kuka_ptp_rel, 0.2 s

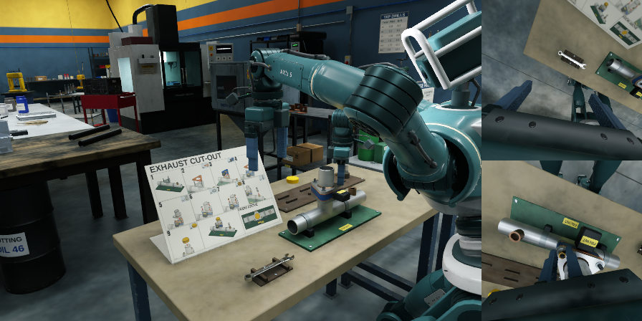R joints 112 26 -105 120 -75 76 70, 342 -56 153, 0 0 -100, -32 95 0, 17. L joints -5 121 26 106 126 -98 27, 352 371 335, 0 0 -100, 0 -100 0, 110. Torso joints 378. Base. Camera -58 1002 554, 59 -76 -28, -80 -60 -4

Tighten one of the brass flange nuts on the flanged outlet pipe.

R: PTP_REL {A1 -2.12, A2 1.08, A3 2.08, A4 0.21, A5 -1.44, A6 1.74, A7 -21.83}
